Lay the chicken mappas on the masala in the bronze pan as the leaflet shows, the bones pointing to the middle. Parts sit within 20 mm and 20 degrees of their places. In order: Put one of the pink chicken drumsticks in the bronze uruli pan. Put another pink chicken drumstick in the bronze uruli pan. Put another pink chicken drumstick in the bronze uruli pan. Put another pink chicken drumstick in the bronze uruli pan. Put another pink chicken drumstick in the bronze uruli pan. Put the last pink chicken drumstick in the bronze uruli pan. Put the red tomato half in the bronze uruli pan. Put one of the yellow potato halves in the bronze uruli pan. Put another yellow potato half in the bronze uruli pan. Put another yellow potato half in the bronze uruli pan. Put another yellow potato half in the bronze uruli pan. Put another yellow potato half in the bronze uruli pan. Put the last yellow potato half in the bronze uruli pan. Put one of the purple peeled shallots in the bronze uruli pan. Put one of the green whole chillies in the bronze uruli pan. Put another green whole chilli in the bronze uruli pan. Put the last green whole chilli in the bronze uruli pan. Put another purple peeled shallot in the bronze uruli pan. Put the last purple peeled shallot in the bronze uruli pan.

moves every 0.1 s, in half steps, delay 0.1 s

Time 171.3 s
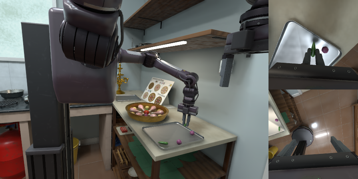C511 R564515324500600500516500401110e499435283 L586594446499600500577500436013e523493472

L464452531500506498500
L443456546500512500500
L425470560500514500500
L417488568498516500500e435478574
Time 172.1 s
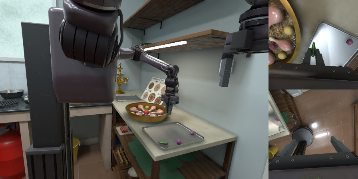C511 R563515324500600500516500401110e499435283 L560583466501600500564499423013e500484498

L415500568500516500500
L413498569500516500500
L413498569500518500500
L415498568500518500500
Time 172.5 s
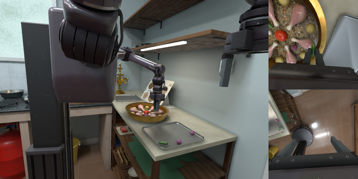C511 R564515324500600500516500401110e499435283 L544583480500600500555499417013e479485509

L413502569500516502500
L416508566500516502500
L425532558500516500500
L439554549502514500500
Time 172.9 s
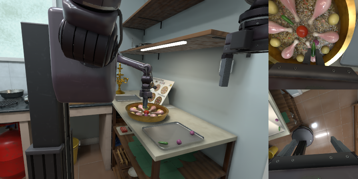C511 R563515324500600500516500401110e499435283 L523584497500600499542499409013e455490513

L461562529
L484558512
L495542503500500500500
L498524498500500500508
